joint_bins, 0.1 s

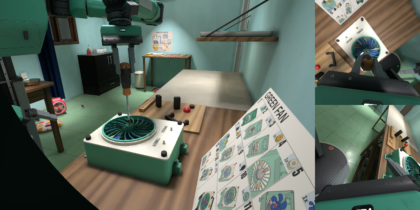R joints -21 6 -17 126 -126 91 -121, 268 -3 863, -13 81 -57, 60 52 61, 110. L joints 81 50 -84 122 78 -84 39, 511 175 1057, 16 -11 -98, -55 -84 0, 31. Torso joints 729. Base. Camera 894 -204 1153, -53 76 -37, 82 57 -1

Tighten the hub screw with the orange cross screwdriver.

128 128 128 128 128 128 128 255 128 128 128 128 128 128 128 51 128 128 128 128
